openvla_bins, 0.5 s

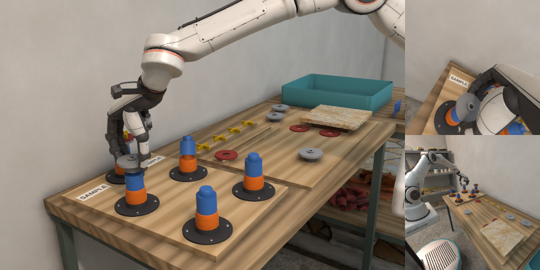R -176 56 1001, 4 94 34, -69 -22 69, 66, tips 22 20 177, 34 108 178, 9 107 178, -14 60 80, -31 60 72. Base. Camera 1355, -4 -94 -34

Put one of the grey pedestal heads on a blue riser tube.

129 135 130 128 128 128 97 128 128 128 128 128 128 128 128 128 128 128 128 128 128 128 128 128 128
